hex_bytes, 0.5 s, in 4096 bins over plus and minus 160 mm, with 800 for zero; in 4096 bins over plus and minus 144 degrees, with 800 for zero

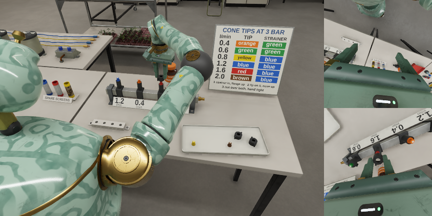R -23 508 790, 0 100 0, -93 -1 36, 28. L -482 302 513, 0 100 1, -100 0 5, 110. Base. Camera 674, -2 66 75, 100 4 0

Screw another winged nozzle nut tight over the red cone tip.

8167F8926800800800CC1800800800800800800000800800800
